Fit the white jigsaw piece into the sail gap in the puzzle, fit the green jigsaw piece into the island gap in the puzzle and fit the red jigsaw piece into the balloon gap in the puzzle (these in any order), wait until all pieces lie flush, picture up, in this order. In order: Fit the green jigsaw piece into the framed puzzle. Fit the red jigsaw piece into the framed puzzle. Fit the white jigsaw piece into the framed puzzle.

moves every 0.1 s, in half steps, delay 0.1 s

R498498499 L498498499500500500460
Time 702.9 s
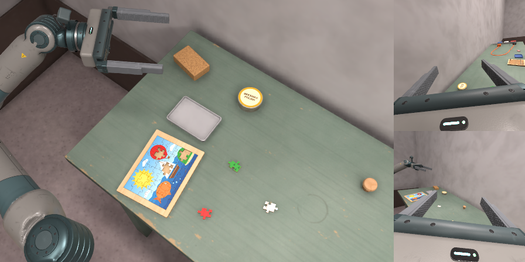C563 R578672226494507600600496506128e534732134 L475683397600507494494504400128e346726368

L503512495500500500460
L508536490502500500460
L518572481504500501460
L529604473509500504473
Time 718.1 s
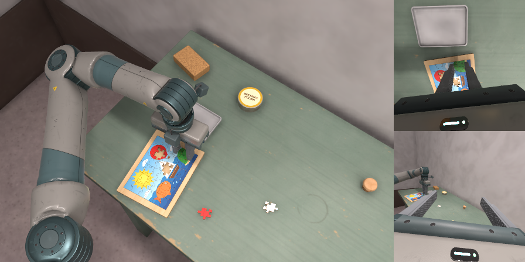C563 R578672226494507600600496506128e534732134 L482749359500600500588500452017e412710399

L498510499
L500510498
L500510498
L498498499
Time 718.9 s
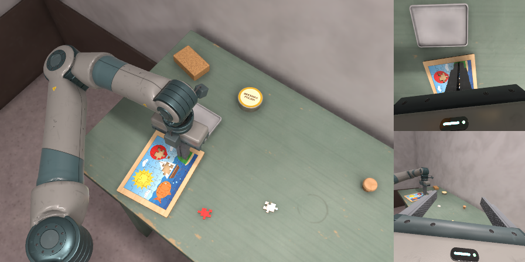C563 R578672226494507600600496506128e534732134 L481751359500600500588500452003e411710399

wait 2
L500492498
L500484498
L498482499
L498488499
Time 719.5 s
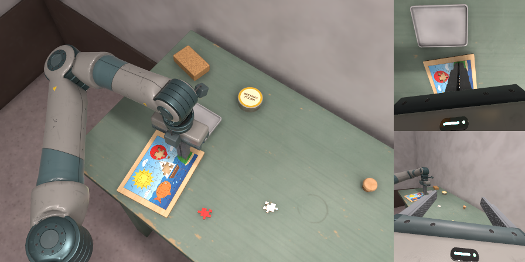C563 R578672226494507600600496506128e534732134 L482749359500600500588500452003e412710399

hold
hold
L503482487501510498540
L508468473503522497540
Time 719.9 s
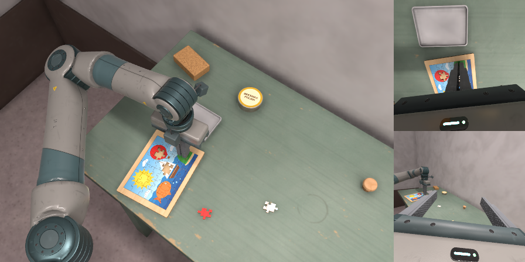C563 R578672226494507600600496506128e534732134 L482748359500600500587500451021e412710399

L517460449503544497525
L523464429502562500500
L528474416500576502500
L530482409497582503500
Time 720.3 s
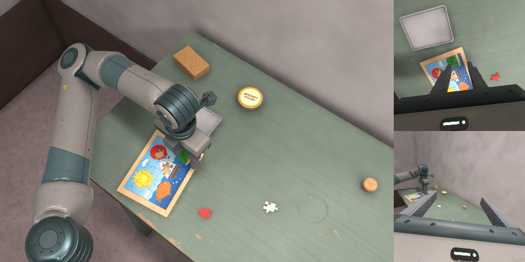C563 R578672226494507600600496506128e534732134 L485743351502600502573500431046e420708400

L530488407497584503500
L529492405499584502500
L529498405499584502500e614486478
L530502407500582500500
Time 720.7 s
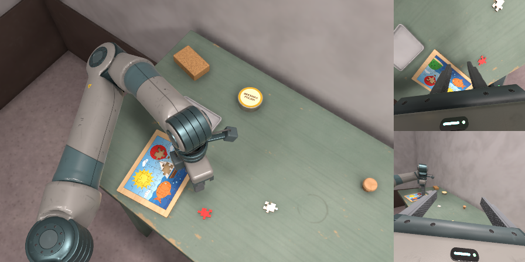C563 R578672226494507600600496506128e534732134 L490741337500600500533500406046e439707398

L528506416498574500500
L524508425500566500500
L517512441498552500500
L512514456498538500500
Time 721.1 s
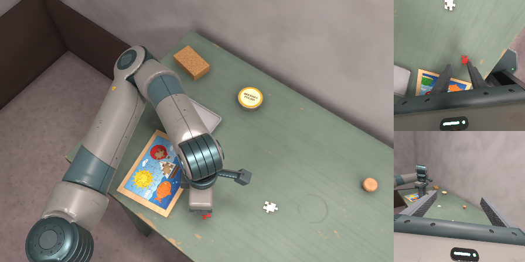C563 R578672226494507600600496506128e534732134 L495743323500600501492501400046e456705394

L506510474498522499500
hold
hold
hold
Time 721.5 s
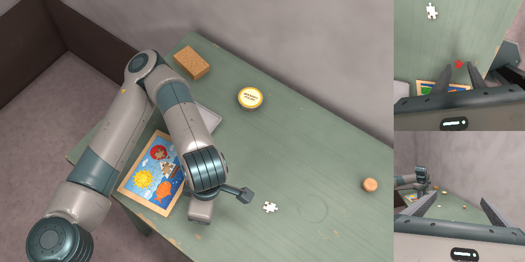C563 R578672226494507600600496506128e534732134 L496744319500600500479500402046e462706391

L498498499500500500500
hold
L498504499500500500491
L496516501
L496528501
L496536501500498500500
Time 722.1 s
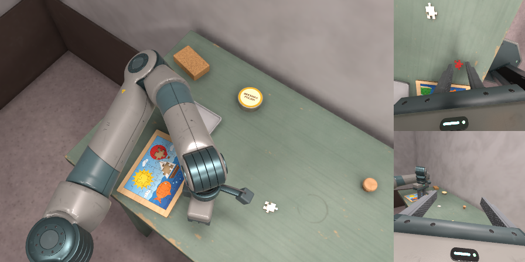C563 R578672226494507600600496506128e534732134 L496746319500600500479500402037e462707392

L496534499
L496526499
L498516499
hold
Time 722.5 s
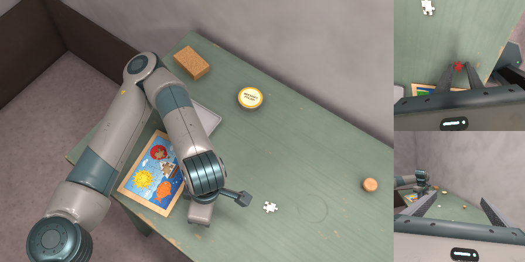C563 R578672226494507600600496506128e534732134 L495751319500600500479500402037e461709392

hold
hold
hold
L498498499500500500497
hold
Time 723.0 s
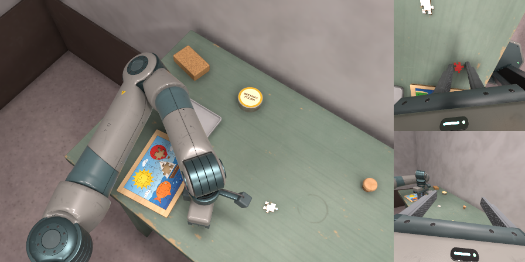C563 R578672226494507600600496506128e534732134 L496752319500600500479500402037e461710392

L498498499500500500497
hold
L498498500500500500497
hold
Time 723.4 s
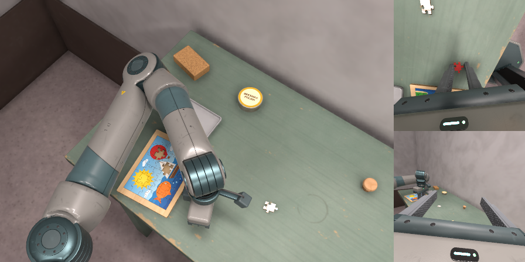C563 R578672226494507600600496506128e534732134 L495752319500600500479500402028e460710392

L500498500502500500497
hold
L500498498500500500497
L498498499500500500500
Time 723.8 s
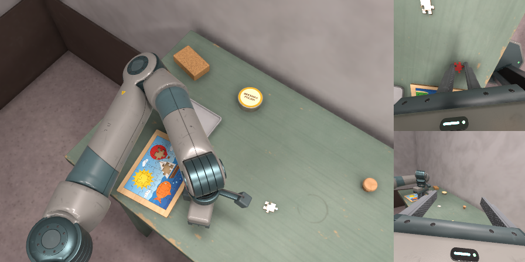C563 R578672226494507600600496506128e534732134 L496752319500600500479500402028e461709392

hold
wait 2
L490482511500490500500
L481466523500478500500
L464456547500454500500
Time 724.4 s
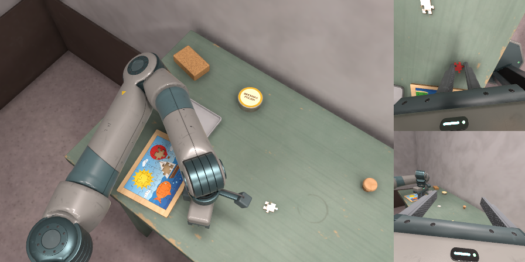C563 R578672226494507600600496506128e534732134 L495752319500600500480500402028e460709392

L448458569500436500500
L437468584500422500500
L431478590500416500500
L431486592500414500500
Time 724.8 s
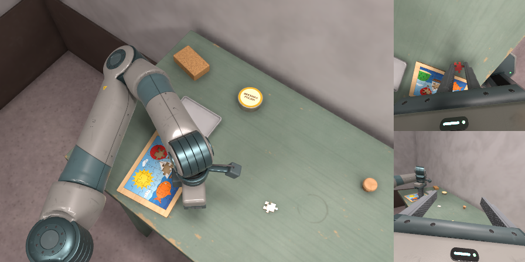C563 R578672226494507600600496506128e534732134 L487745331500600499517499401028e440707398

L431492592500414500500
L431498592502414501500
L431504590502414501500
L437508582502422501500
